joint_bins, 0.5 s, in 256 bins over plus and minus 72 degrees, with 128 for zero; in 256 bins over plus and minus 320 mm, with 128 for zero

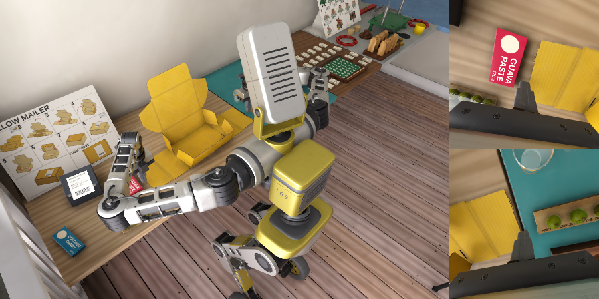R joints 72 62 -74 101 83 -91 42, 440 -309 822, -1 3 -100, -7 -100 -3, 0. L joints 76 62 -80 105 83 -89 44, 428 293 820, 0 0 -100, 2 -100 0, 0. Torso joints 316. Base. Camera -350 577 1773, 51 -47 -72, -69 -73 -1

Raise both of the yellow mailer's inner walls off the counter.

128 128 128 129 126 127 123 0 128 128 128 128 128 128 128 0 128 128 128 128
